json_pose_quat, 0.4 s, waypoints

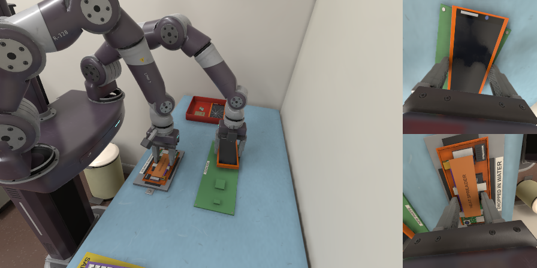R 325 35 32, 1 1 -100, -100 7 -1, 45. L 546 135 29, 0 0 -100, 100 4 0, 80. Base. Camera 494 -506 540, -7 82 -57, 99 13 7
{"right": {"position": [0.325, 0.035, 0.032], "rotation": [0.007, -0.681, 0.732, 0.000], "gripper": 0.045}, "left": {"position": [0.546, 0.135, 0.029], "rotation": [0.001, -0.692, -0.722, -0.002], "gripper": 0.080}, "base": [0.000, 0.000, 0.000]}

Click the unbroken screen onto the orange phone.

{"right": {"position": [0.325, 0.035, 0.036], "rotation": [0.009, -0.682, 0.732, -0.002]}, "left": {"position": [0.545, 0.134, 0.032], "rotation": [0.002, -0.693, -0.721, 0.000], "gripper": 0.067}}
